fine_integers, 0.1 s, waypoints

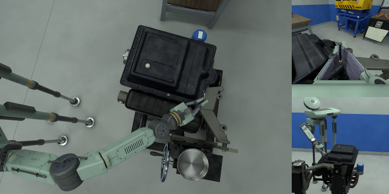R 512 830 1017, 5 95 -30, 100 -5 -1, 4. Camera 476 552 1885, -14 9 -99, 56 83 0
51231,82957,101656,-14796,-13930,-10762,388

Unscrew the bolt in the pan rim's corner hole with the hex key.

51342,83125,101856,-13675,-14858,-9867,0
